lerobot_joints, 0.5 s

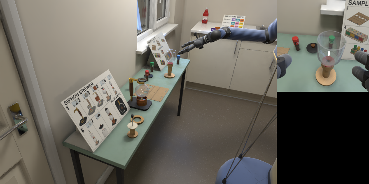R joints 5 55 -22 129 -18 -56 162, 740 -341 260, 85 3 -53, 3 -100 -1, 111, tips 0 -67 177, 15 66 178, -15 66 178. Torso joints 820. Base. Camera 424 1225 775, 36 -79 -50, -91 -41 0
{"j1.pos": 4.9, "j2.pos": 55.1, "j3.pos": -21.7, "j4.pos": 128.5, "j5.pos": -18.2, "j6.pos": -56.4, "j7.pos": 162.2, "grip.pos": 73, "thumb_x.pos": 0.0, "thumb_y.pos": -67.4, "thumb_z.pos": 176.5, "index_x.pos": 15.2, "index_y.pos": 65.8, "index_z.pos": 178.0, "middle_x.pos": -15.2, "middle_y.pos": 65.7, "middle_z.pos": 177.9, "t1.pos": 819.9, "forward.pos": 0.0, "left.pos": 0.0, "turn_left.pos": 0.0}

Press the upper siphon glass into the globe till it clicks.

{"j1.pos": 5.0, "j2.pos": 54.9, "j3.pos": -21.2, "j4.pos": 125.7, "j5.pos": -16.8, "j6.pos": -55.2, "j7.pos": 160.4, "grip.pos": 73, "thumb_x.pos": 0.0, "thumb_y.pos": -67.6, "thumb_z.pos": 176.5, "index_x.pos": 15.2, "index_y.pos": 66.2, "index_z.pos": 178.0, "middle_x.pos": -15.2, "middle_y.pos": 66.0, "middle_z.pos": 177.9, "t1.pos": 819.8, "forward.pos": -0.1, "left.pos": 0.0, "turn_left.pos": 0.0}
